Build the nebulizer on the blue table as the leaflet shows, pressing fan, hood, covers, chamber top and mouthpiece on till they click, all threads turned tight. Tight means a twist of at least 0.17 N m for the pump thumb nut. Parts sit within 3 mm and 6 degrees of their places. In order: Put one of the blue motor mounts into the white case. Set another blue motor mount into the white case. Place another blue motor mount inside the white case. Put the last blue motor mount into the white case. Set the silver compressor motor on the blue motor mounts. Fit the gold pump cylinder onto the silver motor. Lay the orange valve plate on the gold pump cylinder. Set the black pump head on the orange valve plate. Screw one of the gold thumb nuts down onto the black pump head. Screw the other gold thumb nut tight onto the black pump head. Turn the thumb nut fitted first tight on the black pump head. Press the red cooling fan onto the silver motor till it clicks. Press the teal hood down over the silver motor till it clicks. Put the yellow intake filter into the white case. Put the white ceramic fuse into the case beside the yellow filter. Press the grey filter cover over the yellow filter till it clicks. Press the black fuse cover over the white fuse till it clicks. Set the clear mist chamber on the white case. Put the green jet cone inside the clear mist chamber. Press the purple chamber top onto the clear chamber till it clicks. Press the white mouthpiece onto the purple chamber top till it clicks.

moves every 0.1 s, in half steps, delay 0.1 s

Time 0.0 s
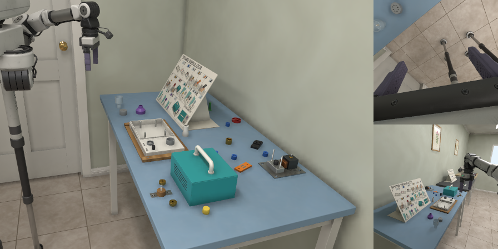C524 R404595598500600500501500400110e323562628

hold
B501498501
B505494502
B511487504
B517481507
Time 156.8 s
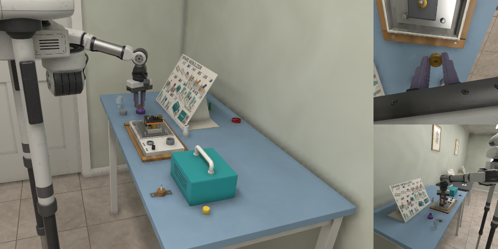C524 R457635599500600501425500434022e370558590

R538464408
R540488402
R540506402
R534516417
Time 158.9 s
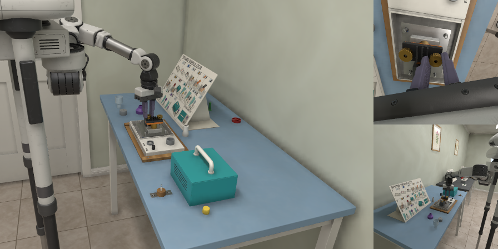C524 R469637569500600500427500432022e386556595

R500506500500542500500
R500504500500582500500e494522506
R500504500500604500500
R500504500500610500500
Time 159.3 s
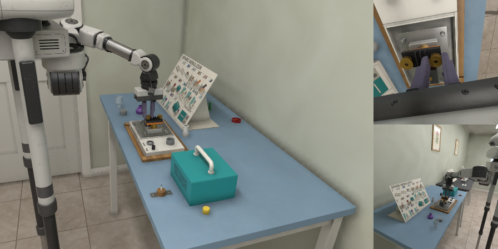C524 R469637569500600500403500474022e386559596

R500504500500610500500
R500502500500608500500
R500502500500608500500
R500502500500610500500e496524505
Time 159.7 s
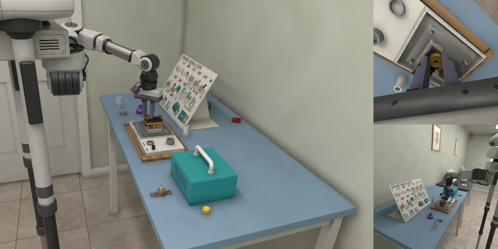C524 R469637569500600500413500550022e385562596

R501502502500610500500
R501502502500608500500
R501502502500608500500
R501502502500610500500
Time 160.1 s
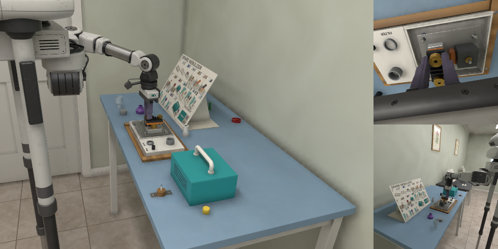C524 R469637569500600500474500597022e385566597

R501502502500610500500
R501502502500608500500
R503502501500608500500
R503502501500610500500
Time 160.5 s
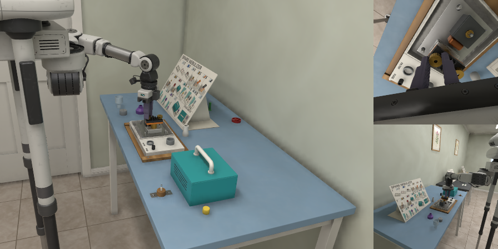C524 R469637569500600499550500587022e384569597

R503502501500610500500
R502502499500608500500e504518503
R502502499500608500500
R502502499500610500500
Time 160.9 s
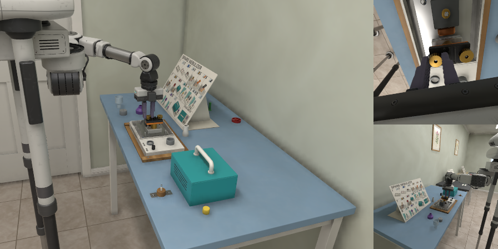C524 R469637569500600500597500526022e384572598

R502502499500610500500
R502502499500608500500
R502502499500608500500
R502502499500610500500
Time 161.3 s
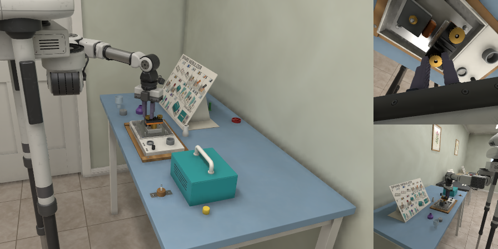C524 R469637569500600500587500450022e384573598

R502502499500610500500
R502502499500608500500e501516502
R501502497500608500500
R499502498500602500510
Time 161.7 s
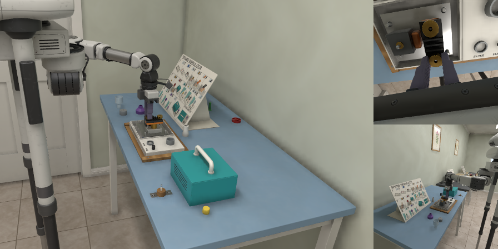C524 R469637569500600500526500403022e384576598

R499502498500566500509
R500502500500526500500
R500502500
hold
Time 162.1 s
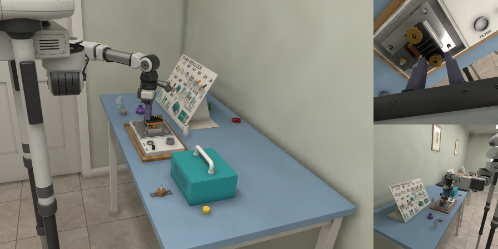C524 R469638569500600500497500400031e384576598

hold
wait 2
R500500500500458500500
R500500500500414500500
R500500500500394500500
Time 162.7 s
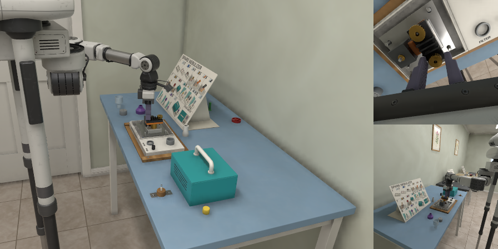C524 R469638569500600500526500404031e384575598

R501500502500392500500
R501500502500392500500e500496500
R500500500500392500500
R500500500500392500500
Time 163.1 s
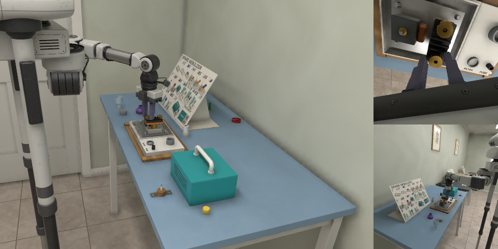C524 R469638569500600500587500450031e385574598

R500500500500392500500
R500500500500392500500
R500500500500392500500
R500500500500392500500
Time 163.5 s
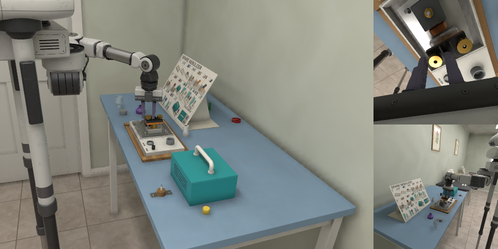C524 R469638569500600500596500527031e385571598

R500500500500392500500e496494500
R500500500502392499500
R500500500502392499500
R500500500500392500500
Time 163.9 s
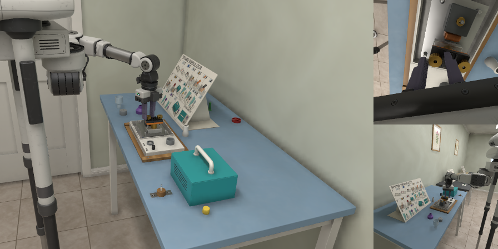C524 R469638569500600500549500587031e385569598

R500500500499392498500
R498500501499392498500
R498498501500394500500
R500498500500394500500e503492498
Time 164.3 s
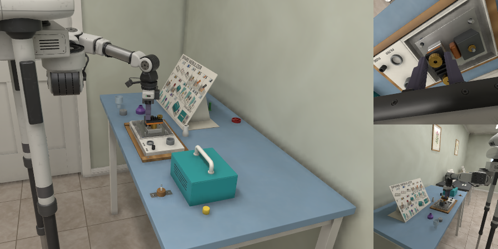C524 R469638569500600500473500596031e385566597

R501500497500392500500
R499502498500392500500
R500500500500392500500
R500500500500392500500
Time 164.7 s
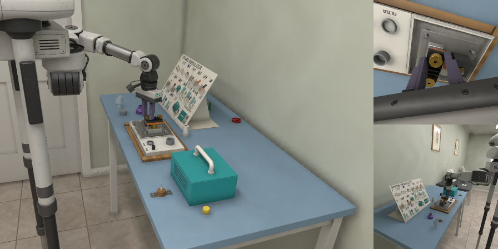C524 R469638569500600499413500549031e385563597

R500500500500392500500
R500500500500392500500
R502500499502392499500e503488498
R500500500500392500500
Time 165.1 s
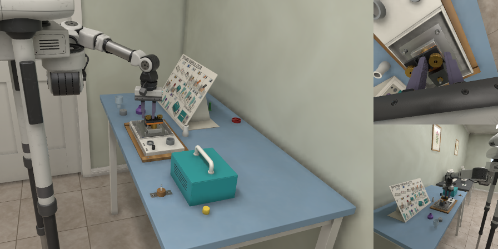C524 R469638569500600500404500473031e386560596

R500500500500400500500
R500500500500436500500
R500500500500476500500
R500500500
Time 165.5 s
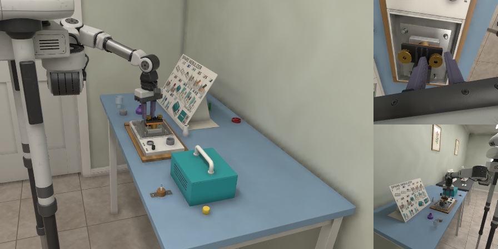C524 R469638569500600500427500432031e386557595

R500500500500500500469
hold
hold
hold
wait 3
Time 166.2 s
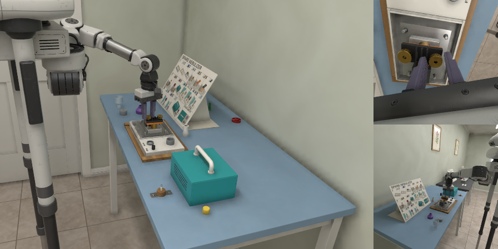C524 R469638569500600500427500432024e386557595

hold
R500500500500508500500
R500500500500544500500
R500500500500582500500
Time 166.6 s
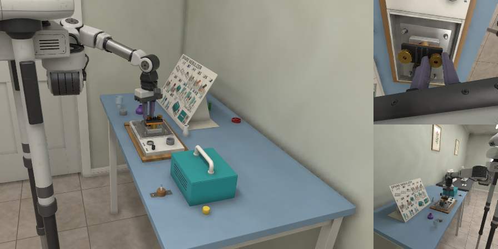C524 R469638569500600500419500441022e386558595

R500500500500602500500
R498500501500608500500
R498500501500608500500
R501500502500608500500
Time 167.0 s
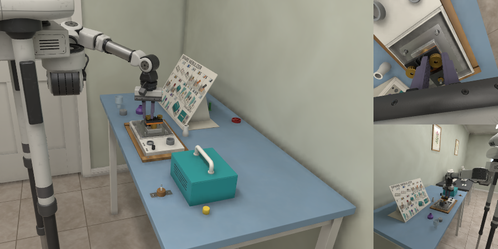C524 R469638569500600500401500514022e385561596

R501500502500608500500e502522503
R501500502500608500500
R501500502500608500500
R501500502500608500500
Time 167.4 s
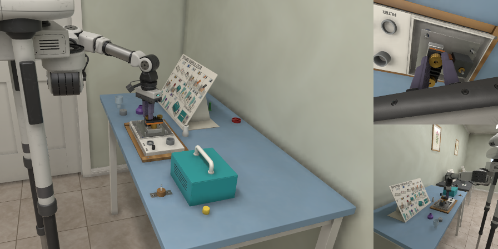C524 R469638569500600499440501580022e385565597

R501500502500608500500
R501500502500608500500
R503500501500608500500
R503500501500608500500e502516503
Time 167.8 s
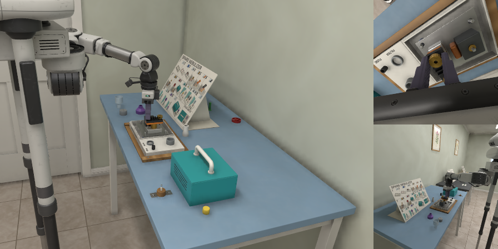C524 R469638569500600499514501599022e384568597

R503498501502608499500
R500498500502608499500
R502498499500608500500
R502498499500608500500
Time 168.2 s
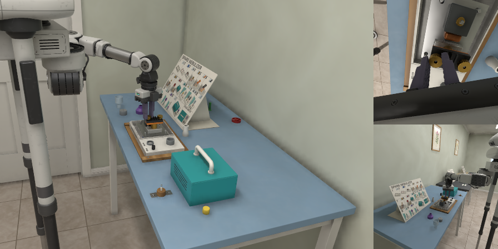C524 R469638569500600499580500560022e384570598

R500498500500608500500e503514501
R500498500500608500500
R500498500500608500500
R499498498500608500500
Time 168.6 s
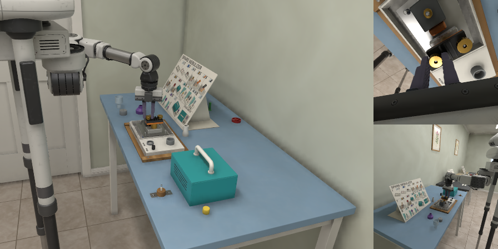C524 R470638569500600499599500486022e384573598

R499498498500608500500
R499498498500608500500
R500498500500608500500
R500498500500608500500
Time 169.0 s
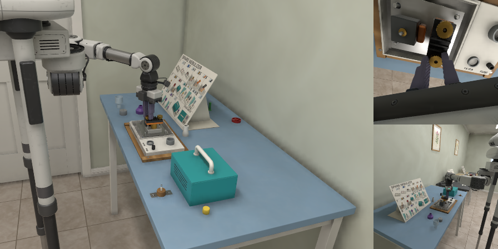C524 R470638569500600499560499420022e384575598

R500498500500608500500
R500498500500600500510e503514501
R500498500500564500509
hold
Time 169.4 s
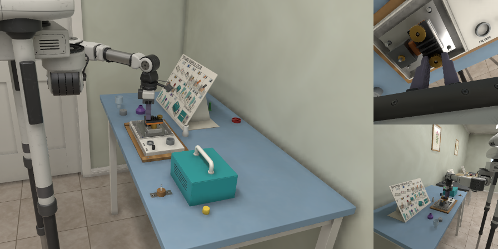C524 R470638569500600500498500400031e385577598

R499500498500504500500
hold
hold
hold
R500500500500456500500
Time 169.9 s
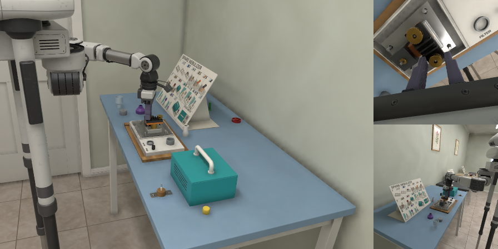C524 R470638569500600500497500400031e384577598

R500500500500412500500
R500500500500394500500
R501500502500392500500
R501500502500392500500
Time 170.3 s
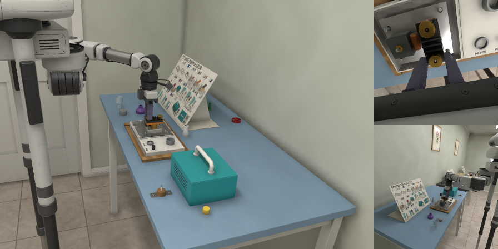C524 R469638569500600500553500415031e385575598

R500500500500392500500
R500500500500392500500
R500500500500392500500e500498500
R500500500500392500500
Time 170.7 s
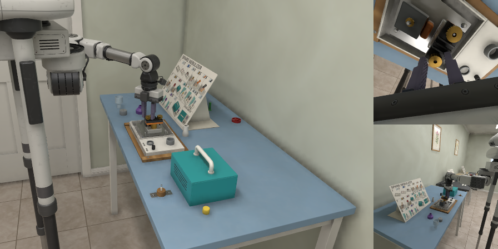C524 R470638569500600500598500478031e385573598

R498500501500392500500
R498500501500392500500
R500500500500392500500
R500500500500394500500
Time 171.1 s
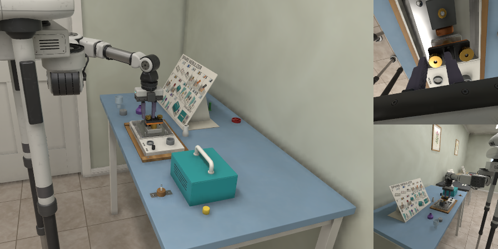C524 R469638569500600500584500554031e385571598

R500500500502394499500
R500500500502392499500
R500498500499392498500
R500498500499392498500e495494498
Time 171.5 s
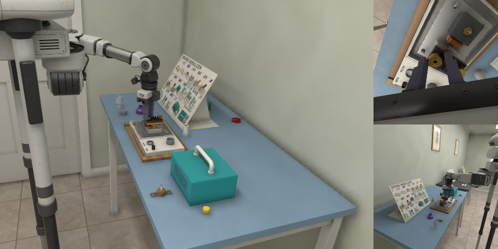C524 R469638569500600500522500598031e385568597

R498500501500392500500
R500500500500392500500
R500500500500392500500
R499500498500392500500
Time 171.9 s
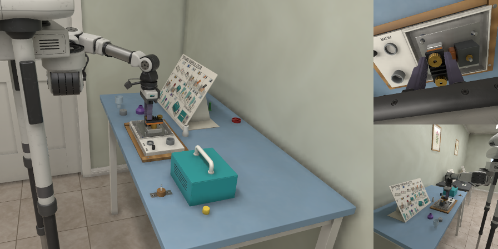C524 R469638569500600500447500584031e385565597

R499500498500392500500
R502500499500392500500
R500500500500392500500e505490497
R500500500500392500500
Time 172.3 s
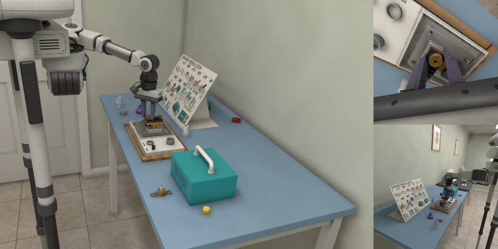C524 R469638569500600500402500522031e385562596

R500500500500394500500
R500500500500394500500
R500500500500400500500
R500500500500434500500
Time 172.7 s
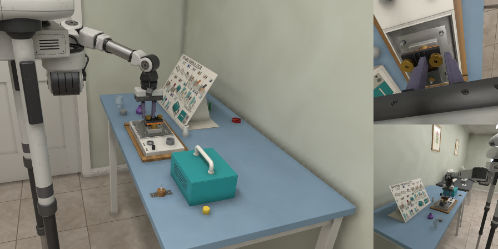C524 R469638569500600500415500447031e386558595

hold
hold
R500500500500500500469
hold
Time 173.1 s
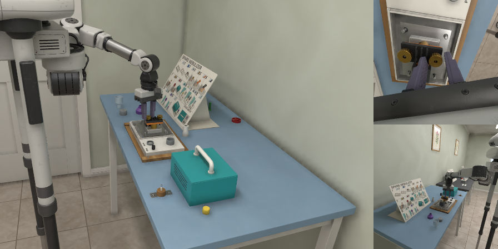C524 R469638569500600499427500431031e386557595

hold
hold
hold
hold
R500500500500508500500
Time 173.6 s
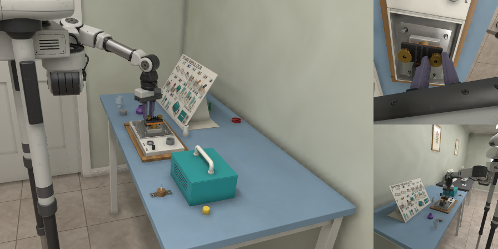C524 R469638569500600499427500431022e386557595

R500500500500544500500
R500500500500584500500
R500500500500604500500e494522506
R500500500500608500500
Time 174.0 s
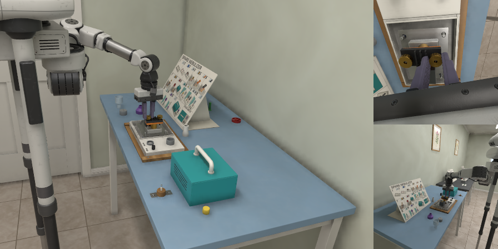C524 R469638569500600500406500466022e386560596

R500500500500608500500
R500500500500608500500
R500500500500608500500
R501500502500608500500e497520504
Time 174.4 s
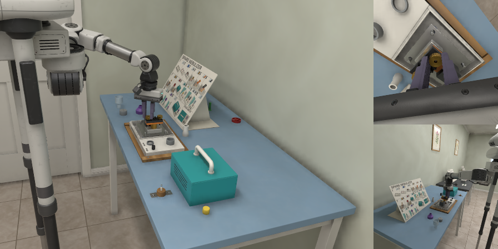C524 R469638569500600500409500542022e385563597

R501500502500608500500
R501500502500606500500
R501500502500606500500
R501500502500608500500
